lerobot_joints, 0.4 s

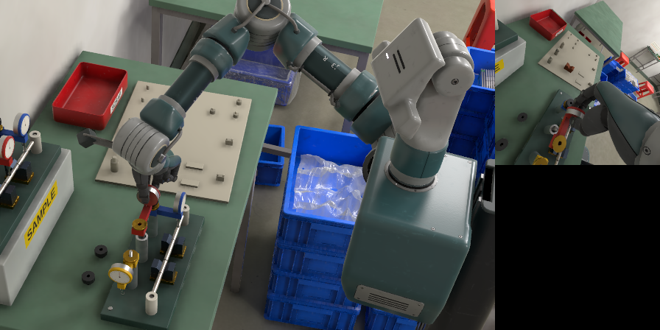R joints 113 17 -118 99 -83 98 -21, 505 -64 177, 0 6 -100, 9 -99 -6, 11, tips 14 35 124, 23 61 125, 6 61 125, -10 43 56, -22 42 51. Torso joints 716. Base. Camera 115 884 1183, 16 -73 -67, -95 -29 10
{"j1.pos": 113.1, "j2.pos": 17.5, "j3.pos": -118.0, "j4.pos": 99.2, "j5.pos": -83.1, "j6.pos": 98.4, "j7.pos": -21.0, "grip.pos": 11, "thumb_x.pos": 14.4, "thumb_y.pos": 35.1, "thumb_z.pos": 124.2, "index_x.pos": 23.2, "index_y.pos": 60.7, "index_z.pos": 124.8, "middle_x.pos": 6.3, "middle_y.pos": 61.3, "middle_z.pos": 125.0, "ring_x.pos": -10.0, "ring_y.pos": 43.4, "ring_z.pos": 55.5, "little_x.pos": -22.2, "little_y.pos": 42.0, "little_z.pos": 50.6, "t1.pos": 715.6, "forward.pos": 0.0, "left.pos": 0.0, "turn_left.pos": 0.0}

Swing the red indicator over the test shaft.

{"j1.pos": 110.7, "j2.pos": 16.8, "j3.pos": -117.0, "j4.pos": 92.9, "j5.pos": -64.1, "j6.pos": 102.1, "j7.pos": 10.9, "grip.pos": 0, "thumb_x.pos": 15.1, "thumb_y.pos": 45.9, "thumb_z.pos": 120.9, "index_x.pos": 22.4, "index_y.pos": 55.6, "index_z.pos": 123.3, "middle_x.pos": 5.9, "middle_y.pos": 56.8, "middle_z.pos": 122.7, "ring_x.pos": -10.1, "ring_y.pos": 43.6, "ring_z.pos": 55.4, "little_x.pos": -21.8, "little_y.pos": 42.1, "little_z.pos": 50.6, "t1.pos": 716.7, "forward.pos": 0.2, "left.pos": 0.0, "turn_left.pos": 0.0}
